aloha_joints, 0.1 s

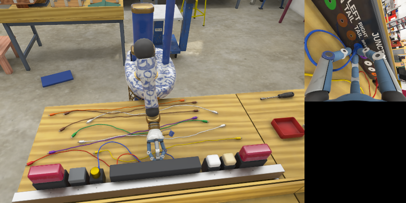R joints 9 50 9 122 1 -55 52, 648 -8 52, 90 -1 -44, 22 -86 45, 13, tips 0 -20 147, 12 7 147, -8 4 147. Torso joints 526. Base. Camera 1131 -116 962, -69 10 -72, 13 99 2
[0.165, 0.874, 0.164, 2.131, 0.010, -0.969, 0.900, 0.09, 0.000, -0.020, 0.147, 0.012, 0.007, 0.147, -0.008, 0.004, 0.147, 0.526, 0.000, 0.000, 0.000]

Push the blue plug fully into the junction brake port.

[0.165, 0.868, 0.165, 2.127, 0.011, -0.961, 0.900, 0.00, 0.000, -0.005, 0.140, -0.005, -0.003, 0.136, 0.006, -0.004, 0.136, 0.526, 0.000, 0.000, 0.000]
